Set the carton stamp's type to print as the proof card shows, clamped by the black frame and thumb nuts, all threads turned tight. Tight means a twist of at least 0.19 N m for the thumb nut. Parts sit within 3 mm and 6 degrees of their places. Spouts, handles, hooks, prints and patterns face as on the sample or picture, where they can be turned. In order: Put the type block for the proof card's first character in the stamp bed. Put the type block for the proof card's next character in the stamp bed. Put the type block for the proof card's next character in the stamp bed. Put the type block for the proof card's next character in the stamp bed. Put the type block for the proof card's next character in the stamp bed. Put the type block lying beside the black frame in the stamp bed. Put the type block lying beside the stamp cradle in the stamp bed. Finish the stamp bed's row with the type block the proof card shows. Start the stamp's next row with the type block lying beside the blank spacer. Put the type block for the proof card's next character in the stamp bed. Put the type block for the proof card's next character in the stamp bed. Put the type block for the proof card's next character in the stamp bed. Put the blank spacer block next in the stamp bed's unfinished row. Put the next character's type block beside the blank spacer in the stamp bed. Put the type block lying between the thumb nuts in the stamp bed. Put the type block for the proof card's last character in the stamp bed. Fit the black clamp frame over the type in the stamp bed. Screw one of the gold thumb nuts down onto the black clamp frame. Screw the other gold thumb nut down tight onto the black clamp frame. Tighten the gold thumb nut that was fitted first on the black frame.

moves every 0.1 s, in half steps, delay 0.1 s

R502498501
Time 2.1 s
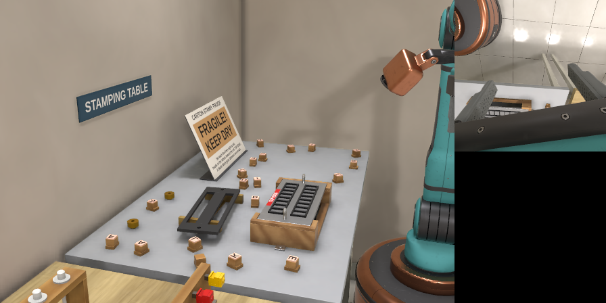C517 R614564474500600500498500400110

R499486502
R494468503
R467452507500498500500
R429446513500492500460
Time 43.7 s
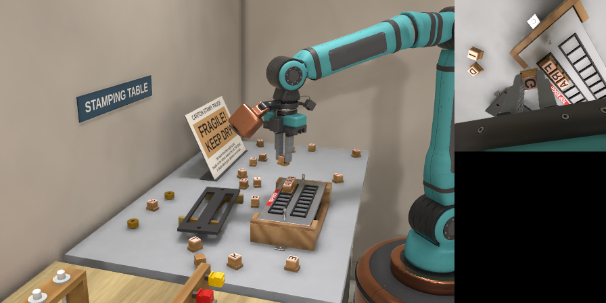C517 R536602557500600501575501434020

R495516376497434501500
R497524414497462501500
R498528449
R499522477498492499500
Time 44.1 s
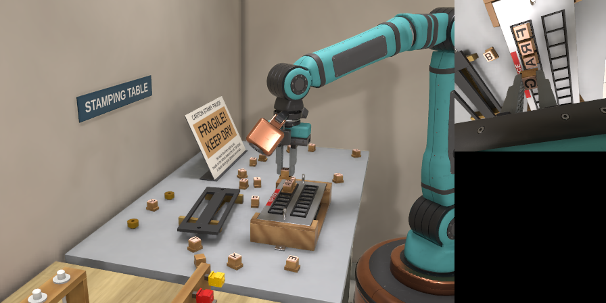C517 R535605538500600501594501466020

hold
hold
hold
hold
hold
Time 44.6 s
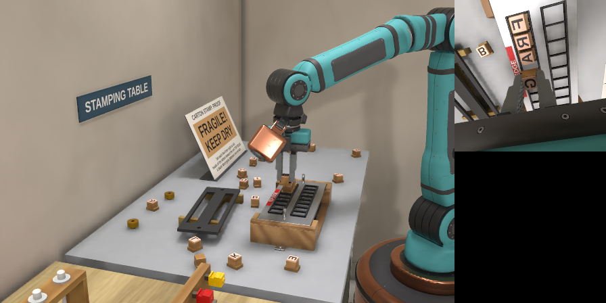C517 R535607536500600500595500468020

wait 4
R501510503
R501524503
R501534503500502500500
R504536502
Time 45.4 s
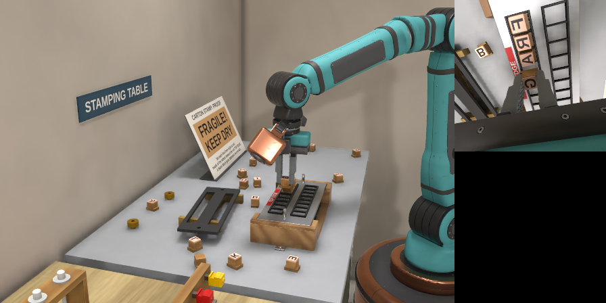C517 R535609536500600500595500468020

R504528502
R502522501
hold
R502506501500500500517
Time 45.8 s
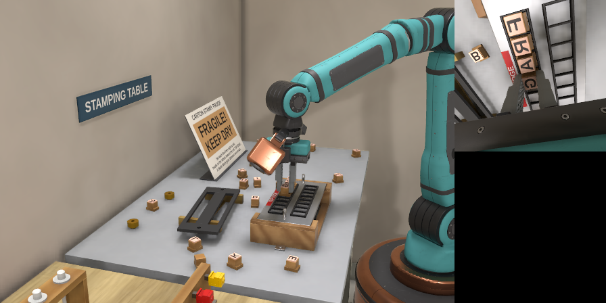C517 R535615536500600500594500467020

hold
hold
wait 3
R502476505
R499452511499502502500
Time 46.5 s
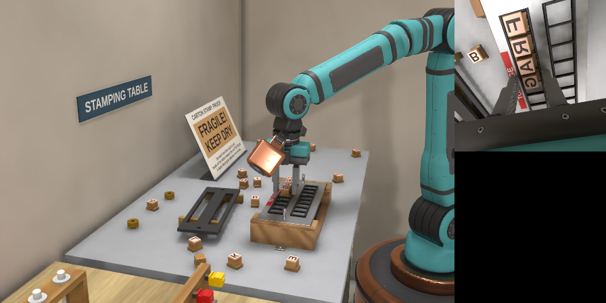C517 R535615536500600500594500467037

R493426533497518501500
R487418561495536502500
R475436603494564503500
R466464637492584507500
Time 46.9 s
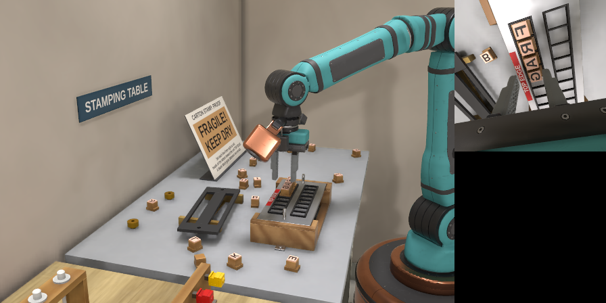C517 R534606540500600499591500459037

R461494659491598509500
R458516668492604510500
R460538665494604511500
R463552655496600511500
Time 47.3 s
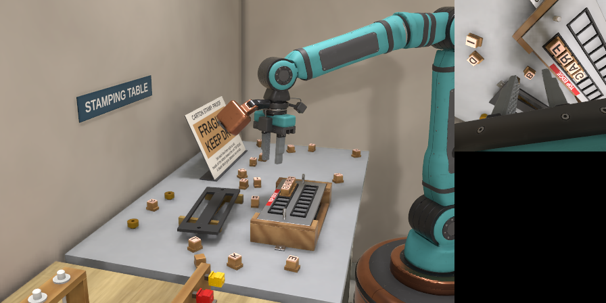C517 R528603563495600495560499420037

R469564631499582511500
R475566603501560507500
R486560567502536505500
R492548539
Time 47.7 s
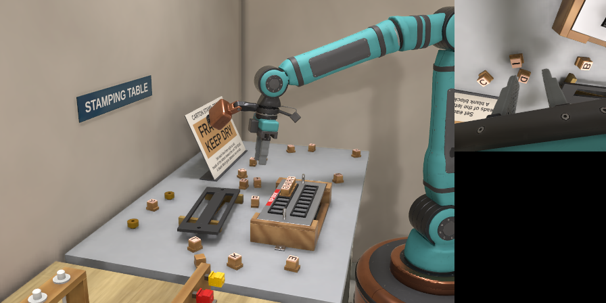C517 R522612585487599497515499401037

R498528517
hold
R501504503
hold
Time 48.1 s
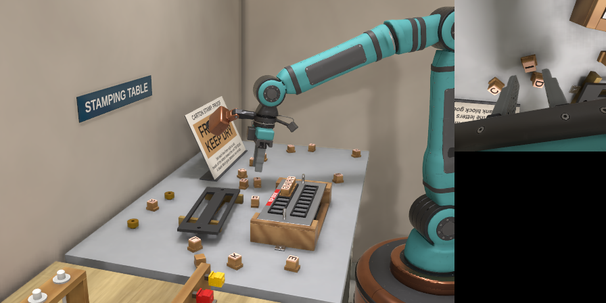C517 R521618590486599498507499400037

hold
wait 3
R501498498
hold
hold
